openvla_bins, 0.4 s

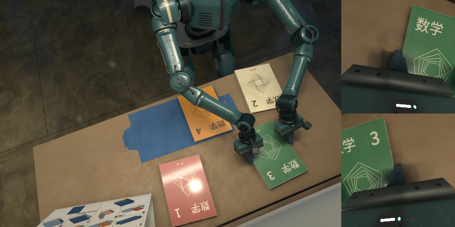R 346 205 1058, 25 81 53, -92 37 -13, 0. L 529 123 1080, 31 79 53, -90 42 -10, 0. Base. Camera 1878, -9 -45 -89

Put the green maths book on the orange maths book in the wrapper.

109 102 112 128 129 129 0 103 105 112 128 128 130 1 128 128 128
